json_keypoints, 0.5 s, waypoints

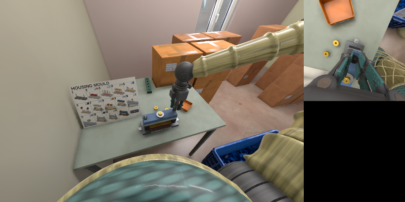R 486 -249 161, 0 0 -100, -100 -5 0, 19. Base. Head -13 46. Camera 129 -19 623, 68 -16 -72, -23 -97 0
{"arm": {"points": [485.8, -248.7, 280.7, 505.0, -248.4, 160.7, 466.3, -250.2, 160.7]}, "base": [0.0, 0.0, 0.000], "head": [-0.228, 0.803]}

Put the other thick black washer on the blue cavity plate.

{"arm": {"points": [486.0, -244.7, 269.6, 501.5, -244.3, 149.5, 470.3, -245.9, 149.6]}}
